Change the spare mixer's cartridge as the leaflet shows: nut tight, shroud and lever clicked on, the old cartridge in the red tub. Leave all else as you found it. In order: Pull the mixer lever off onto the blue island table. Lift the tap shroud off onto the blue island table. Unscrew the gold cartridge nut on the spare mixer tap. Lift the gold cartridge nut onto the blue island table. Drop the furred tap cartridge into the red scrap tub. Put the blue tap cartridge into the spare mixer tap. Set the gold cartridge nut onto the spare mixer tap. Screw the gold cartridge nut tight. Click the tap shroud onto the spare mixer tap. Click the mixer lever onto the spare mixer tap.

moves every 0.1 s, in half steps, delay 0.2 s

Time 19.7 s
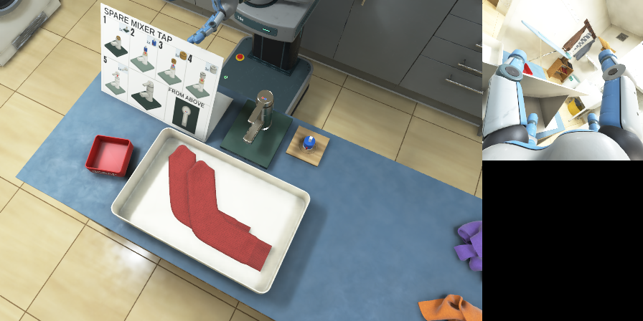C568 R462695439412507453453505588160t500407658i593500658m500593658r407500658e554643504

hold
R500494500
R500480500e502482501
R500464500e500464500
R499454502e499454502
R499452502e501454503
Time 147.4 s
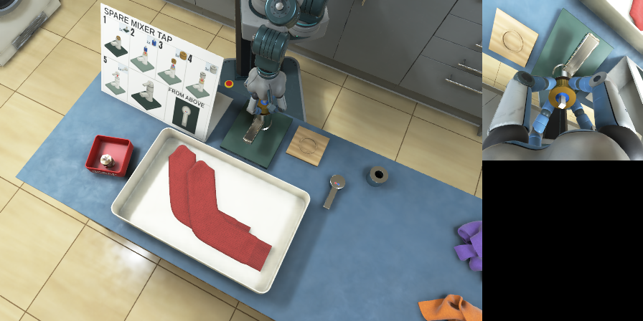C568 R519733391500600499425500566040t500471656i529500657m500531657r469500657e545631448

hold
R501500503500524500500
R501500503500544500500
R501498503501554498500
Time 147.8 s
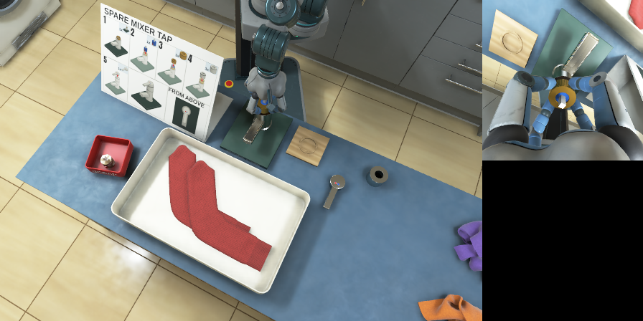C568 R519733391500600500428500569040t500471656i529500657m500530657r469500657e545631448

R499500502501552498500
R500500500500538500500
hold
hold
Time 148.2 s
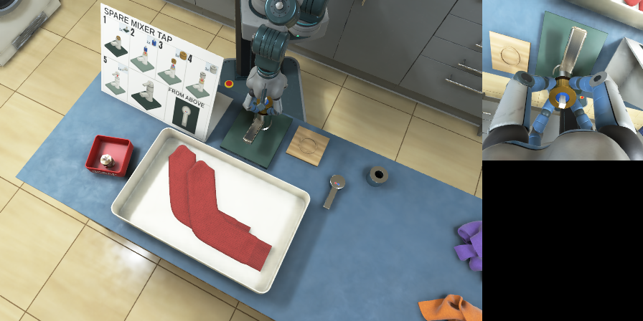C568 R519733391500600500450500587041t500470656i528500657m500530657r468500657e546631448

hold
R502500501500524500500i462501476m499459474r542501474
R502500501500544500500i462501476m499459474r542501474
R502500501500554500500i462501476m499459474
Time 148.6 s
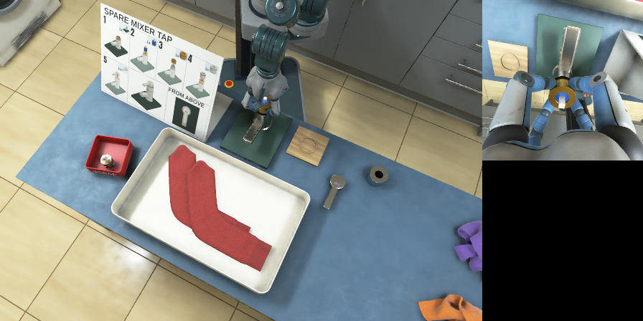C568 R519733391500600500454500589041t500470656i529500657m500530657r469500657e546631448

R500500500500552500500i461501476m499459475r541501475
R500500500500536500500i460501476m498459475r541501475
Ri460501476m498459474r541501475
R502500501i461501476m498459474
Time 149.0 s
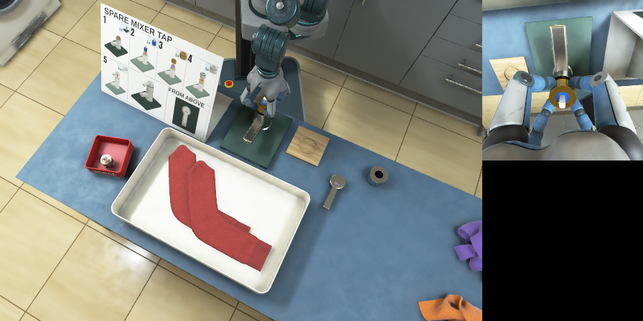C568 R519733391500600500485500599041t500470656i529500657m500531657r469500657e546632448

Ri461501476m498459474r542501474
Ri461501476m498459474r542501474
Rt500513495i479500490m499477490r523500490
R502500501500502500500t500501500i499500500m500501500r499500500
R502500501500498500500t500498500i502500500m500502500r498500500
R500500500500494500500t500496500i503500500m500504500r496500500
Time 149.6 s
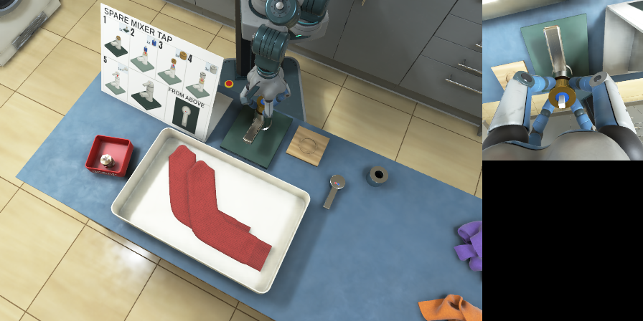C568 R519733392500600500487500599042t500470656i530500657m500531657r469500657e546632448

R500500500500470500500
R500500500500430500500
R500500500500402500500t500501500e503500499
R500500500500390500500
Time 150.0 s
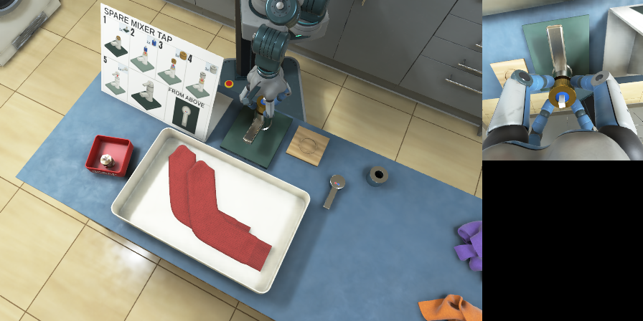C568 R519733392500600500471500596050t500466656i533500657m500535657r465500657e546631448

R500500500500386500500t500499500i503500500m500502500r499500500
R498500499500386500500
R500500500500386500500
R502498501500386500500t500499501i502500500r499500500
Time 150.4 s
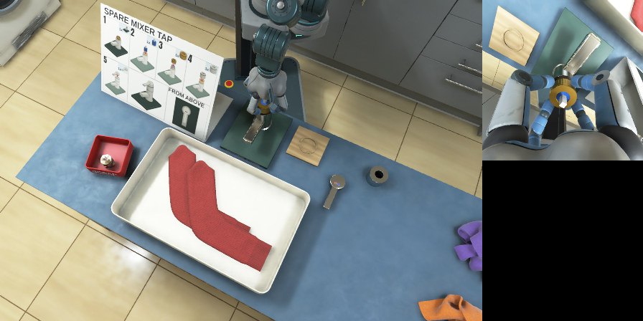C568 R519733392500600500411500546051t500466656i535500657m500536657r464500657e546631448

R500498500500388500500t500498501
R498500499501390498500
R500500500503416499500
R500500500502458501500
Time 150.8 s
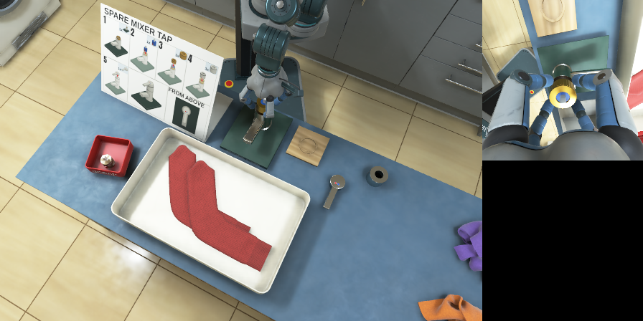C568 R519733392500600499406500466054t500464657i537500657m500537657r463500657e544630449

hold
hold
hold
Rt500504500i496500500m500495500r505500500
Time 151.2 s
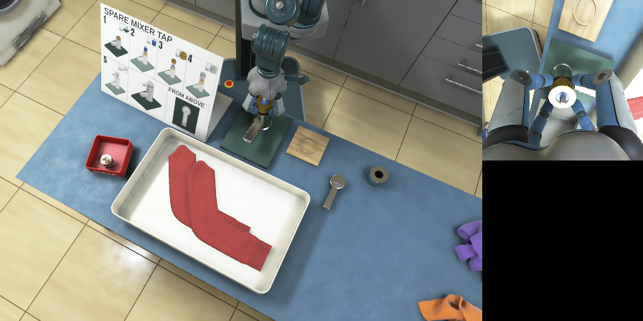C568 R519733392500600500420500441054t500463657i537500657m500537657r463500657e544630448

hold
Rt500504500i496500500m500495500
Rt500504500i496500500m500495500r505500500
Rt500499500i496500500m500499500r499500500
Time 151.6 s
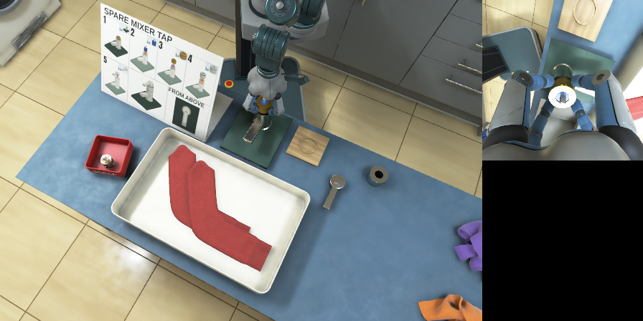C568 R519733392500600500419500441046t500467658i532500657m500532658r467500658e544630448

Rt500499500i499500500r499500500
Rt500510496i485500494m500483493r516500493
Rt500522491i470500485m500468484r533500484
Rt500529486i459500476m500458475r542500475
Rt500527486i461500476
R499500502500512500500
R499500502500532500500
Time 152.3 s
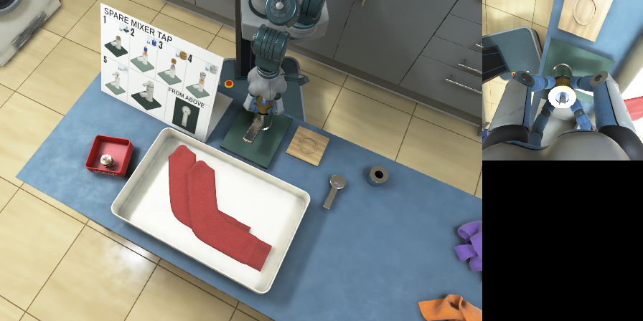C568 R519733391500600500419500441041t500469656i530500657m500530657r469500657e544630448

R499498502500546500500
R501498503500552500500
R500498500498544499500
hold
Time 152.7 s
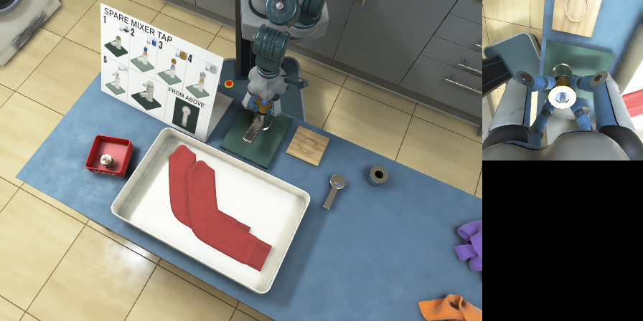C568 R519733392499600500409500459040t500470656i530500656m500530657r470500657e544631448

R500500500500512500500
hold
hold
R500498500t500519492i470500484m500468483r531500484
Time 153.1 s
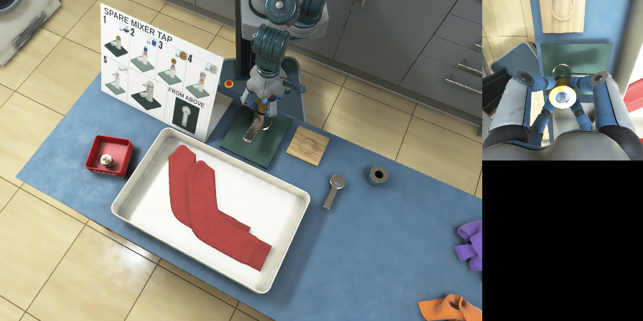C568 R519733392499600500404499471040t500470656i530500656m500530657r470500657e544631448

R500496500t500507498i489500496m500488496r511500496
Rt500499500i501500500m500501500r499500500
R500490500t500497500i503500500m500503500r497500500
R500470500500510500500t500495500i505500500m500505500r495500500
R500450500500512500500t500487500i513500500m500514499r487500500
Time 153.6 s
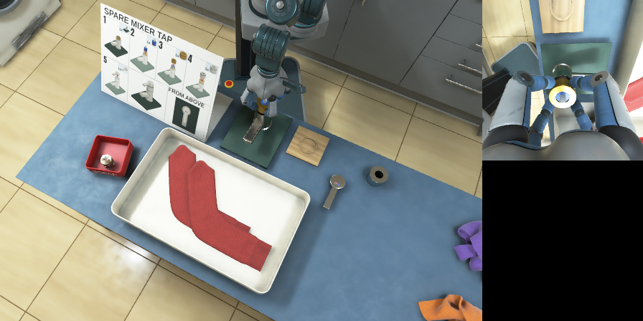C568 R519732392500600500404500473046t500468656i532500657m500533658r467500657e545630449

R503438499498512499500t500487501
R507434497497512498500t500492501m500508500r492500500
R521446490491514496500t500498501i503500500
R539460481483516493500
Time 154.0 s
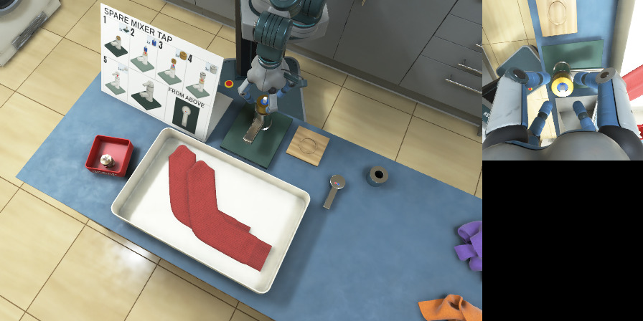C568 R520720391500600498402500481071t500455657i544500657m500545657r456500657e547629454

R561478471476516489500
R572490464470516487500
R579498461468516486500
R583500459467514485500
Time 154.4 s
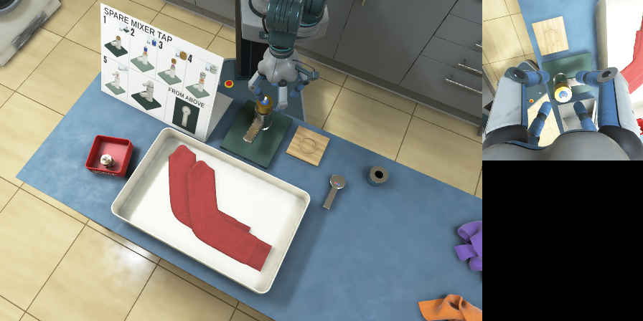C568 R531714385505598482400504493071t500455657i545500657m500545657r455500657e552629461

R591502455467514485500
R597504452471516486500
R601504450478518486500
R602504448487518487500
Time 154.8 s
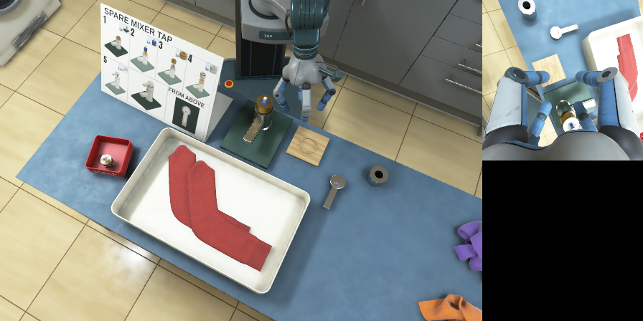C568 R553714374511590458401514504071t500455657i545500657m500545658r455500657e556629466

R602504445497516491500
R602504445506516492500
R600502444515516496500
R597502445524516499500
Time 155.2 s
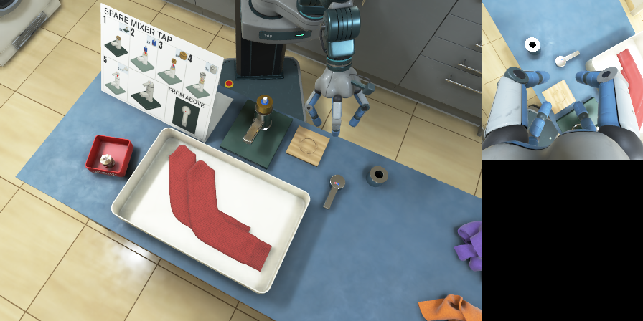C568 R571715363512589456403520515071t500455657i545500657m500545658r455500657e560630459

R595502448531516504500
R587504452533514505500
R577506457531514504500
R564514461527514503500
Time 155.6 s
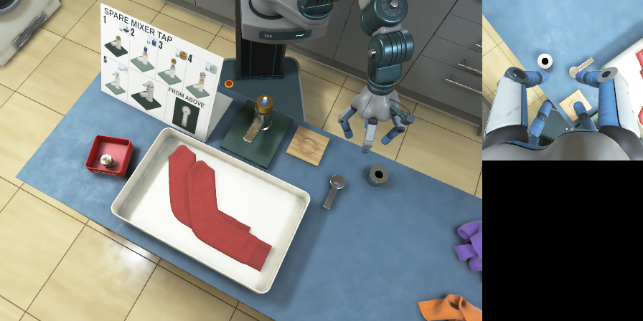C568 R590716353506597475406514530071t500455658i545500657m500545658r455500657e568638437

R558536464524516504500
R553560468521520504500
R541586475518522502500
R527602482512522501500
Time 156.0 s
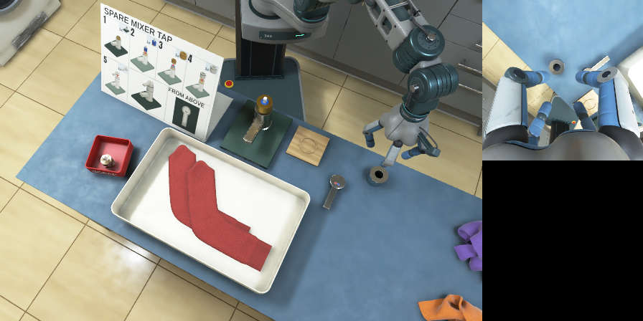C568 R603723346501600494410504543071t500455658i545500657m500545658r455500657e575654417

R512602489504518501500
R507592493501516498500
R504570498500512500500
R499546497498508499500
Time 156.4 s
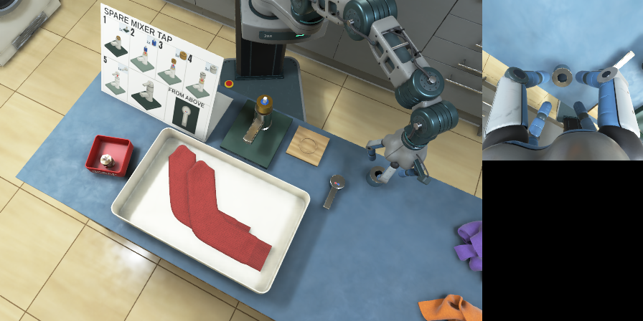C568 R607743344500600500417500556071t500455658i545500657m500545658r455500657e578667409

R500522500
hold
hold
hold
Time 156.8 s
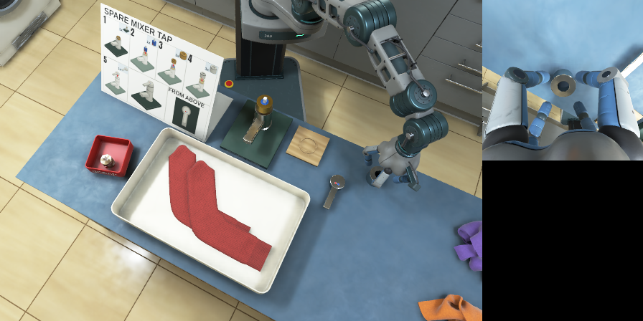C568 R607750344500600500419500559071t500455658i545500657m500545658r455500657e579669409

hold
R497512498
R495528497
R497538498e505522496
R498540499
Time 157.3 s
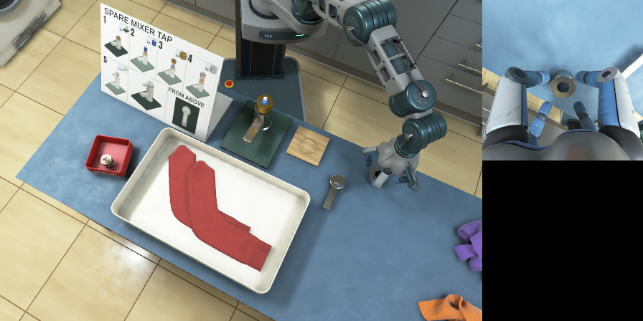C568 R607752343500600500419500559071t500455658i545500657m500545658r455500657e579670408

R502532501500500500500
R500524500
hold
R500504500
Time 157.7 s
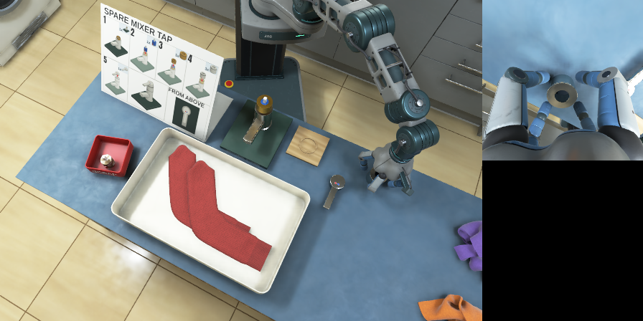C568 R606759343500600500419500559071t500455658i545500657m500545658r455500657e580674407

hold
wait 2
Rt500505500i496500500m500495500r505500500
hold
Rt500505500i496500500m500495500
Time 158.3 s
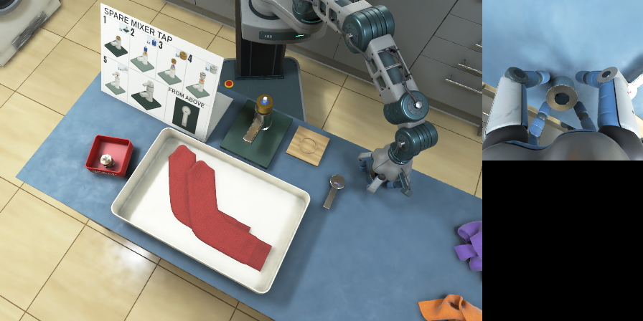C568 R606760343500600500419500559069t500456658i544500657m500544658r456500657e580674407

Rt500505500i496500500m500495500r504500500
Rt500505500i496500500m500495500r504500500
Rt500505500i496500500m500495500r504500500
Rt500505500i496500500m500495500r504500500
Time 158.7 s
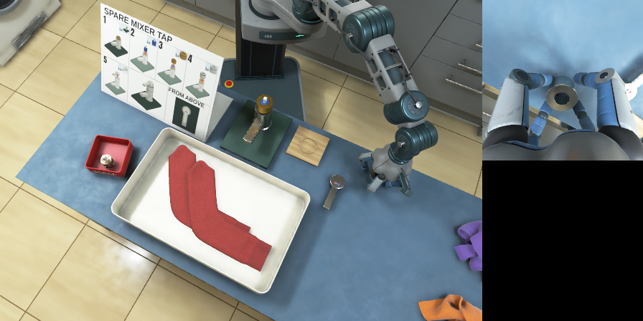C568 R606760343500600500419500559054t500464657i538500657m500537657r462500657e580674407

Rt500505500i496500500m500495500r504500500
Rt500499500i496500500m500500499r499500500
Rt500499500i496500501r499500500
Ri499500501
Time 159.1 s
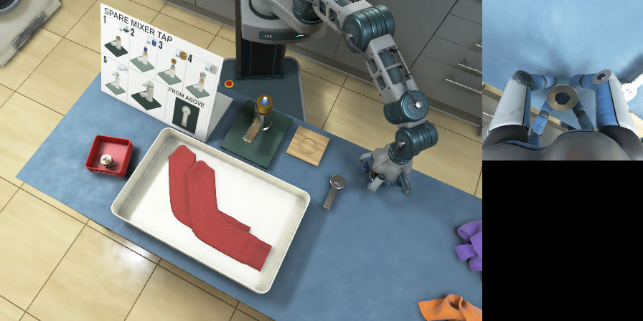C568 R606760343500600500419500559052t500465658i534500658m500536657r462500658e580674407

Rt500513496i486500495m500482495r517500495
Rt500524490i470500485m500467486r533500486
Rt500530484i459500475m500457476r543500476
R500488500t500529485i461500476
R500468500t500528486
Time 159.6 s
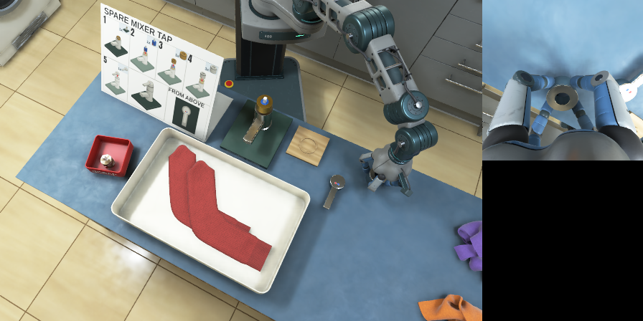C568 R606760343500600500419500559047t500468657i532500657m500534657r465500657e580674407

R500440500i462500477
R500414500500498500500
R497398501500496500500
R496390502
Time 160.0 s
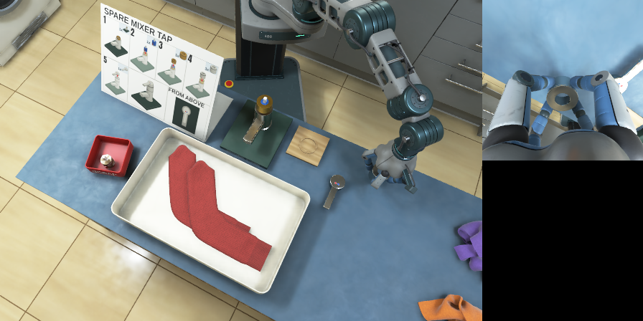C568 R607746343500600499419501558046t500468657i531500657m500534657r465500657e579670409

R489388505498498499500
R483390511494496498500
R473400515489496498500
R460414524483496496500
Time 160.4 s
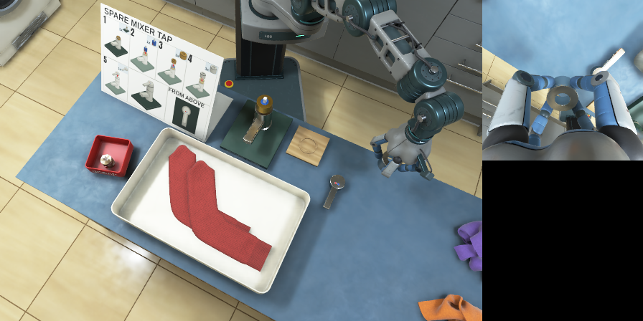C568 R605725344501600497418503556046t500468657i531500657m500534657r465500657e576660413

R447436529479496496500
R437462537476498493500
R427484540471498493500e466428615
R417496548467498492500m500457475e467438625
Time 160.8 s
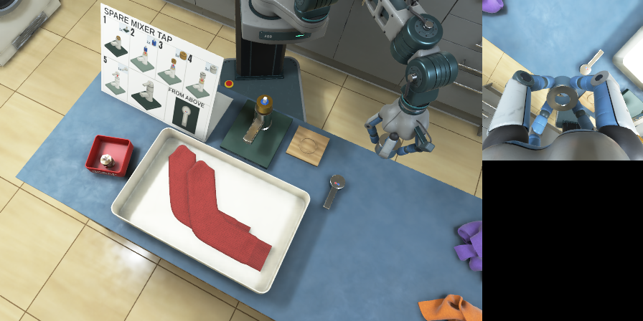C568 R595711350505598482416514553046t500468657i531500657m500534657r465500657e570642430

R407500556467496492500
R401502559471498493500
R400504556479498496500
R403504558488498499500
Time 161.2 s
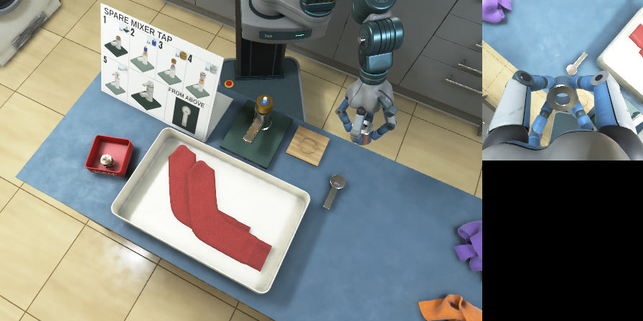C568 R576711360512591459417531546046t500468657i531500657m500534657r465500657e562631455

R403504555497498501500
R399502553505498503500
R399502550516496506500
R402502550526496508500
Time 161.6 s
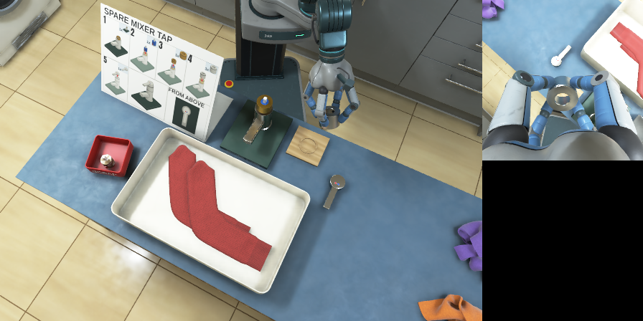C568 R556711372512588454416534543046t500468657i531500657m500534657r465500657e559629468

R404502546534498511500
R411502544538498511500
R417504541540498512500t500527487i462501478m501457474r541501476
R419510538538498511500
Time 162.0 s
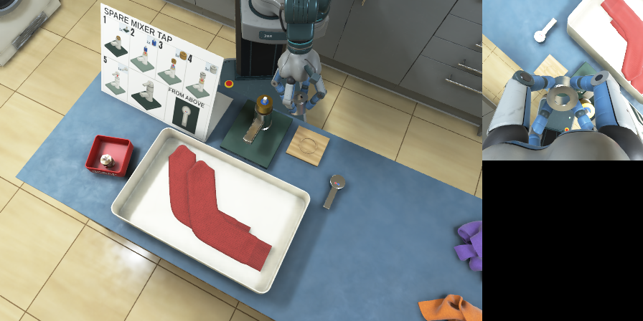C568 R536711382507596473413519546046t500468657i531500657m500534657r465500657e555629465

R432522534535498509500
R446536527527498506500
R466542518518498505500
R482540509
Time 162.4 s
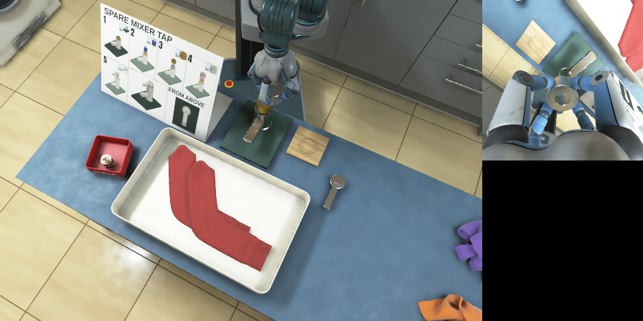C568 R522716390502600496412504547046t500468657i531500657m500534657r465500657e549630456

R495528504503500502500
hold
R501502498
hold
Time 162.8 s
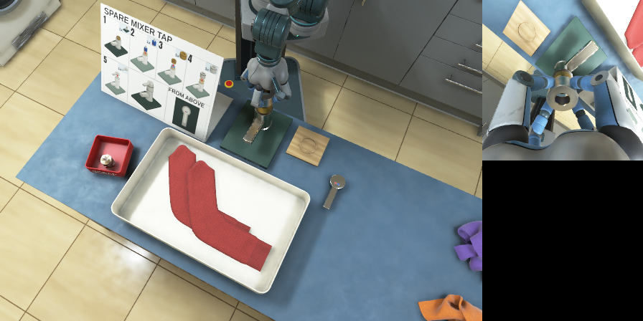C568 R519722392501600500411501547046t500468657i531500657m500534657r465500657e547630453

hold
Ri462501478m501457474r541501476
Ri462501478m501457474r541501476
Ri462501478m501457473r541501476
Ri463501478m501457473r541501476
Ri463501478m501457473r541501476
R499502497500502500500i463501478m501457474r541501476
R499504497500504500500i463501479m501457474r541501476
R499506497500510500500i463501479m501457474r541501476
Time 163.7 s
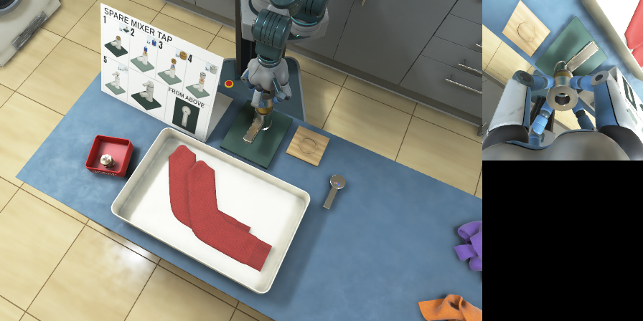C568 R519722392500600500412500547046t500468657i531500657m500534657r465500657e547630452

R500506500500516500500i463501479m501457474r541501476
R500506500500526500500i463501479m501457474r542501476
R500508500500534500500i463501479m501457474r542501476
R498508499500538500500i463501479m501457474r542501476
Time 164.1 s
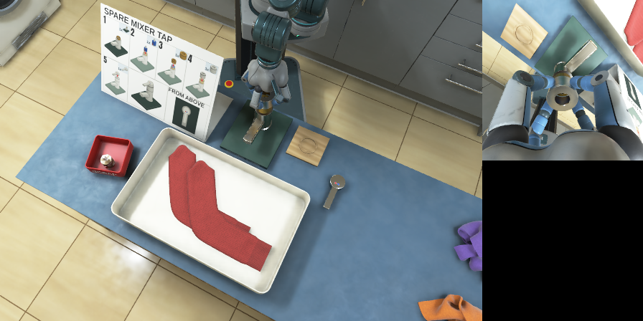C568 R519723391500600500418500557046t500468657i531500657m500534657r465500657e547630451

R497508501500538500500i463501479m501457474r541501476
R499510502500538500500i463501479m501457474r541501476
R500508500500538500500t500527488i463501479m501457474r542501476
R500510500500536500500i463501479m501457474r542501476
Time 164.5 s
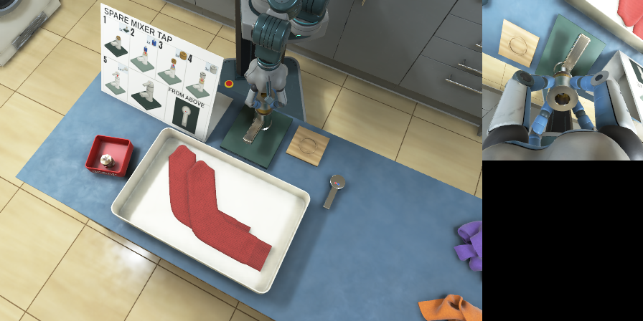C568 R519725391500600500437500577046t500468657i531500657m500534657r465500657e547631451

R500514500500534500500i463502479m501457474r542501476
R500520500500528500500i463502479m501457473r542501476
R499524502499520502500i463502479m501457473r542502476
R499526502500510500500i463502479m501457473r542502476
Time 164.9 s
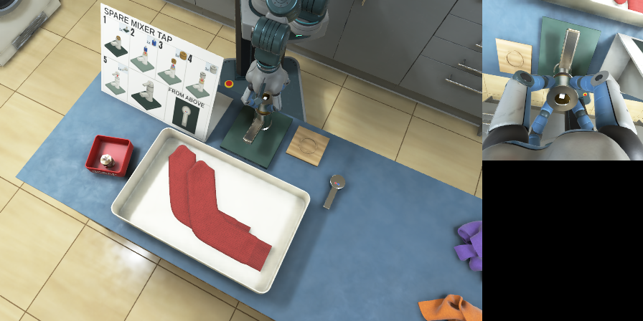C568 R519728391500600500456500590046t500468657i531500657m500534657r465500657e547631449

R500524500500504500500i463502479m501457473r542502476
R498524499i463502479m502457473r542502476
R500524500i463502479m502457473r542502476
R500524500i463502479m502457473r542502476
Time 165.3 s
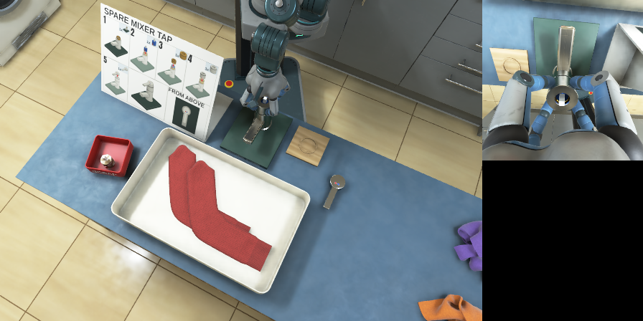C568 R519732391500600500462500593046t500468657i531500657m500534657r465500657e546632448

Rt500528486i462500477m500459477r541500477
R500512500
R500504500
R500498500
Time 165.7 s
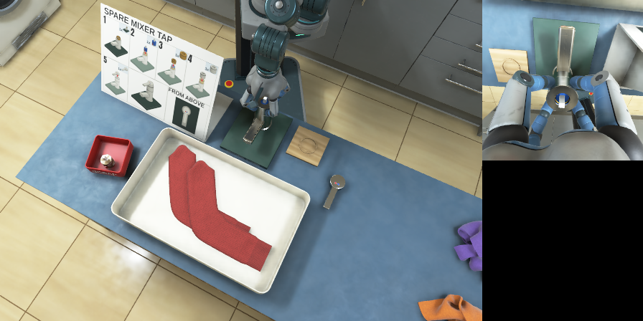C568 R519733391500600500462500593046t500468657i531500657m500534656r465500657e546632448

R500496500
R498494499
hold
hold
R500496500t500515494i479500491m500477491r523500491
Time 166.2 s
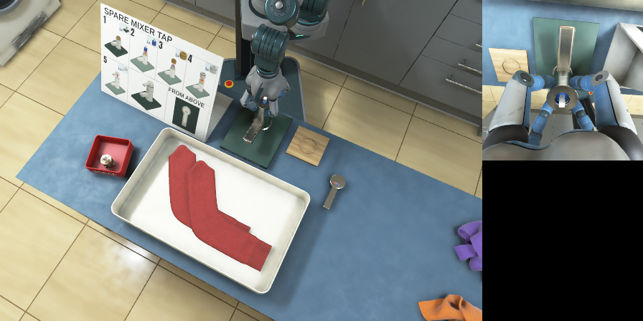C568 R519732391500600500462500593048t500467657i532500657m500535657r465500657e546632448

R500498500t500499500i501500500m500499500r501500500
R498500499t500498500i502500500m500502500r498500500
Rt500496500i504500500m500504500r496500500
R500500500t500492500i509500500m500508500r492500500
R500494500500498500500t500491500i509500500m500509500r492500500
R502476501500492500500t500494500m500505500r495500500
R500454500500486500500r499500500
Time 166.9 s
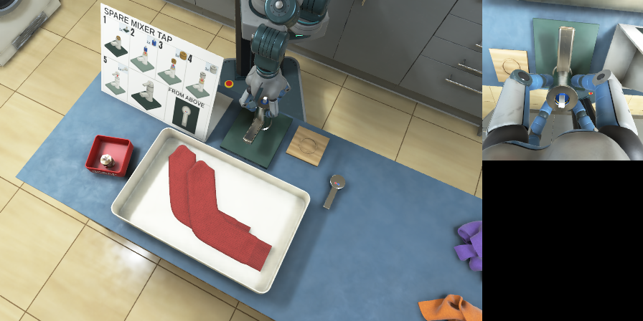C568 R519732391500600500462500592064t500459657i540500657m500542657r457500658e546631448

R501440498500480500500
R505436496497478501500r501500500
R520444485487474498500
R537458470475470498500
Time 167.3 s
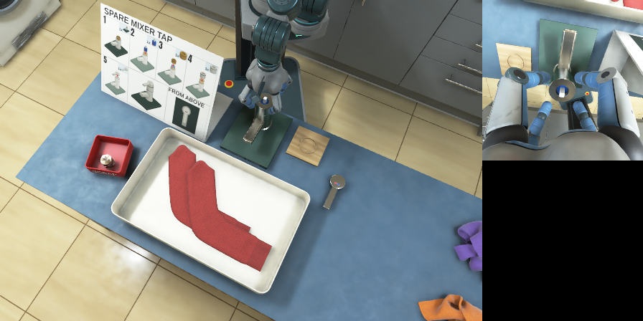C568 R519722391500600499452500588068t500457657i543500657m500544657r456500658e548630453

R556478453461466498500
R573492441452464499500
R582498435451466501500
R584502431457466503500
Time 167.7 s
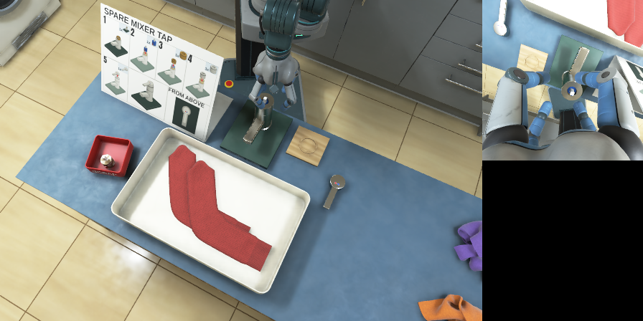C568 R528715383502598478433518572068t500457657i543500657m500544657r456500658e553629461

R584504429468468508500e518504491
R582504428482468512500
R585504427497468515500
R583504423513468516500
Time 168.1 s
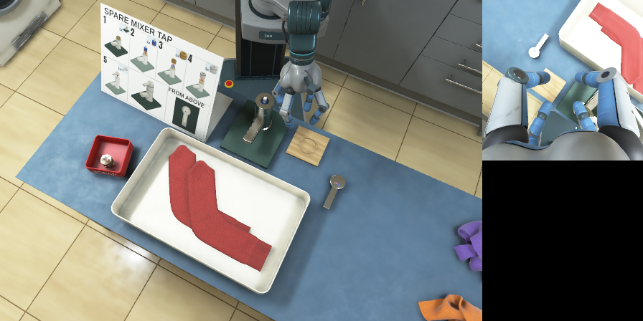C568 R545715367507589455417530548068t500457657i543500657m500544657r456500658e557630460

R580506424528468516500
R578506427537468517500
R569520436539468517500
R558538445534466513500
